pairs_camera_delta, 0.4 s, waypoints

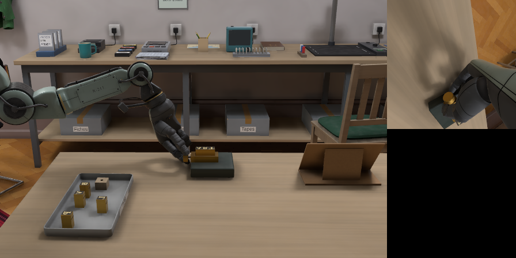R -25 73 1308, 61 68 -41, 2 50 86, 18, tips 19 30 149, 20 81 150, 8 53 89, -13 48 80. Base. Camera 550, -1 -94 -33

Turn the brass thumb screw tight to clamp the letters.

position x=+0 y=+0 z=-1 rotation rx=+2.4 ry=+0.2 rz=+0.4 grip=-18 thumb thumb_x=+0 thumb_y=+6 thumb_z=+1 index index_x=+0 index_y=-5 index_z=+0 middle middle_x=+0 middle_y=+0 middle_z=+0 ring ring_x=+0 ring_y=+0 ring_z=+0 | base forward=+0 left=+0 turn_left=+0.0
